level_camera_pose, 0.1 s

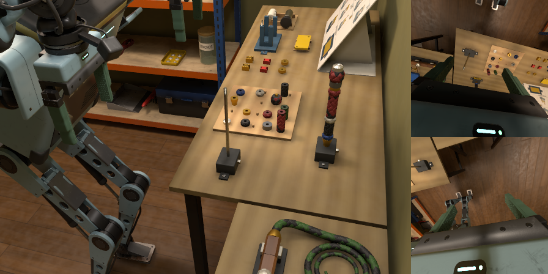R -216 372 547, 0 100 0, -29 0 -96, 110. L -61 373 882, 0 100 0, 29 0 96, 110. Base. Camera 741, -4 62 78, 100 7 0
R446593387500600500471500404110 L485593470500600500529500596110 B500500500

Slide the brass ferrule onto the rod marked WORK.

R446593386500600500471500404110 L485594471499600500525500597110
